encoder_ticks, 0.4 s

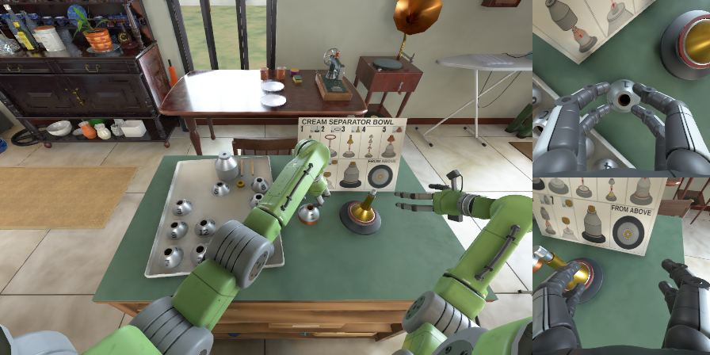R joints 49 4 52 59 77 -107 70, 572 -503 151, 74 19 -65, 25 -97 0, 116, tips 18 -66 147, 18 65 147, -18 66 147, -18 -66 147. L joints -34 33 47 21 34 -103 116, 610 -169 99, 22 -18 -96, -65 -76 0, 30, tips 18 23 147, 18 -23 147, -18 -23 147, -18 23 147. Torso joints 743. Base. Camera 115 -3 712, 70 0 -72, 0 -100 0
2606,2099,2639,2718,2923,831,2842,116,18,-66,147,18,65,147,-18,66,147,-18,-66,147,1661,2426,2583,2292,2433,877,3368,30,18,23,147,18,-23,147,-18,-23,147,-18,23,147,743,0,0,2048

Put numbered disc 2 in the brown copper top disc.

2606,2099,2638,2718,2922,832,2841,116,18,-66,147,18,66,147,-18,66,147,-18,-66,147,1659,2431,2592,2286,2441,862,3377,30,18,23,147,18,-23,147,-18,-23,147,-18,23,147,744,0,0,2048
